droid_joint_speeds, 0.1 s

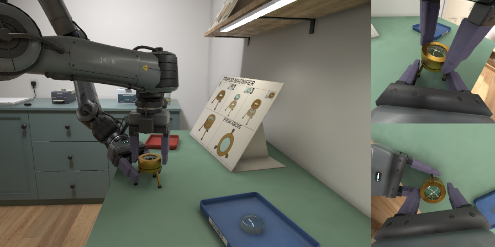R joints 5 8 -23 86 -75 -80 -147, 355 -103 72, 0 0 -100, 90 -44 0, 68. L joints 25 16 -104 61 27 10 -137, 348 -91 28, 43 -83 -37, -89 -46 0, 65. Torso joints 677. Base. Camera 218 -729 317, 34 91 -23, 94 -34 2

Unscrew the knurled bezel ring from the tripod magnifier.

[-0.25, -0.15, 0.23, 0.15, 0.69, -0.22, 0.98, 0.27, 0.00, -0.01, 0.00, -0.01, 0.00, 0.00, 0.00, 0.43, 0.000, 0.000, 0.000, 0.00]
